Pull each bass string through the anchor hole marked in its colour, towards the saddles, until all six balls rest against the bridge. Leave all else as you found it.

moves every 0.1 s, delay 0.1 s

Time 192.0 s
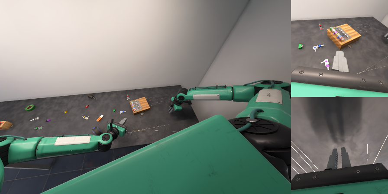C552 R550682345483599497509498400011e634582315 L464664326531547583594500465000e366599261 E478551

R490499453502507486500e488512509
R489501454501506487500
R489504454501505488500
R490509458501504492500
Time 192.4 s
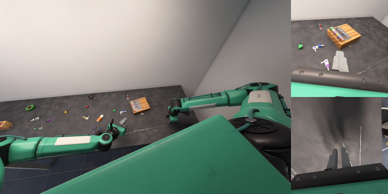C552 R546683325503600500499500400011e629590318 L464665326531547583594500465000e366600261 E478551

R491511465
R494511474
R496508482
R498504491
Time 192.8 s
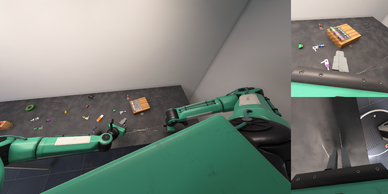C552 R543688314506600500498500400011e625597318 L464665326531547583594500465000e366600261 E478551

hold
hold
hold
hold
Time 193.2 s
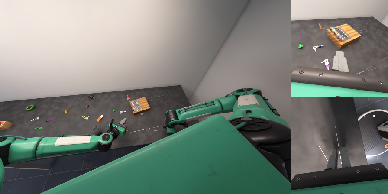C552 R543688313506600500498500400011e625597318 L464665326531547583594500465000e366600261 E478551

R499501499500501499500
R499504500500502499500
R498507500500502500500
R499508499
R500506499500501500500
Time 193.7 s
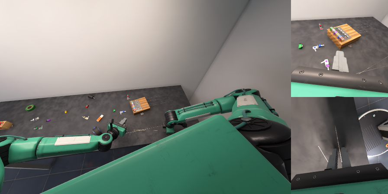C552 R542690313506600500495500400011e624599318 L464665326531547583594500465000e366600261 E478551

R500504499
hold
hold
hold
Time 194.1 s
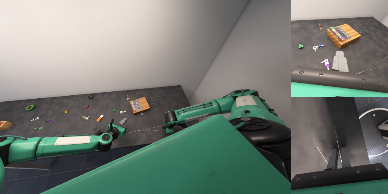C552 R542691313506600499495500400011e624599319 L464665327531547583594500465000e366600261 E478551

R499501499
R498500499
R498501499
R498502499
hold
R498502499500500500489
